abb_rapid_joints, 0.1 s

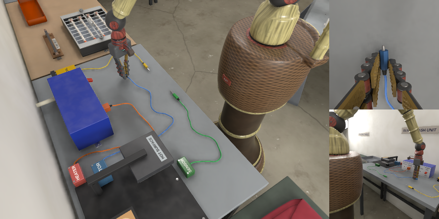R joints 25 42 28 78 0 32 45, 609 -272 47, 1 0 -100, -94 -34 -1, 15. Torso joints 373. Base. Camera 787 594 802, -26 -58 -77, -91 42 -1
MoveAbsJ [25.3,41.5,27.5,78.1,0.1,32.0,44.5], vmax, fine, tool0;
g_MoveTo 14.6;
Set_torso [373.4];
Set_base [0.0,0.0,0.0];

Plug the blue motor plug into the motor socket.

MoveAbsJ [24.7,40.5,26.7,78.0,0.3,34.0,34.4], vmax, fine, tool0;
g_MoveTo 8.0;
